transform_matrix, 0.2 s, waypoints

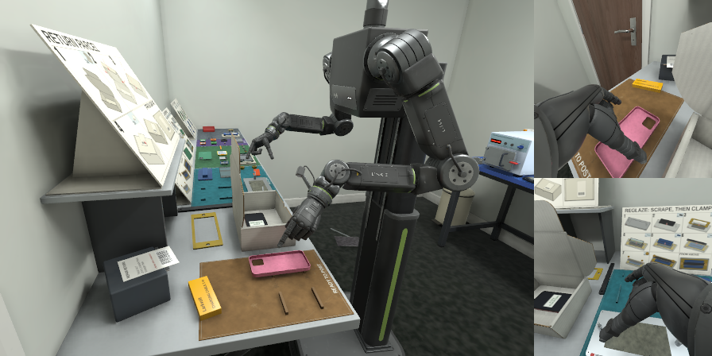R 368 -190 1010, 6 67 -74, 100 -9 0, 61, tips 13 -11 103, 13 89 104, 5 37 63, -8 34 56, -18 33 50. L 353 283 943, 52 -18 -84, -38 -93 -3, 60, tips 13 10 103, 13 -88 104, 5 -36 62, -8 -34 55, -19 -34 49. Base. Camera 484 883 1326, -13 -93 -35, -99 13 2
right matrix: 0.063 0.996 0.057 0.368 0.741 -0.085 0.666 -0.190 0.668 0.000 -0.744 1.010; gripper: 0.061; thumb: 0.013 -0.011 0.103; index: 0.013 0.089 0.104; middle: 0.005 0.037 0.063; ring: -0.008 0.034 0.056; little: -0.018 0.033 0.050
left matrix: 0.768 -0.377 0.518 0.353 -0.331 -0.926 -0.183 0.283 0.548 -0.031 -0.836 0.943; gripper: 0.060; thumb: 0.013 0.010 0.103; index: 0.013 -0.088 0.104; middle: 0.005 -0.036 0.062; ring: -0.008 -0.034 0.055; little: -0.019 -0.034 0.049
base: 0.000 0.000 0.000

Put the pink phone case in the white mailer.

right matrix: 0.064 0.996 0.057 0.368 0.742 -0.085 0.665 -0.190 0.668 -0.001 -0.744 1.010; thumb: 0.013 -0.010 0.103; index: 0.014 0.089 0.104
left matrix: 0.821 -0.072 0.566 0.358 -0.074 -0.997 -0.020 0.291 0.566 -0.026 -0.824 0.914; ring: -0.008 -0.033 0.055; little: -0.018 -0.034 0.048
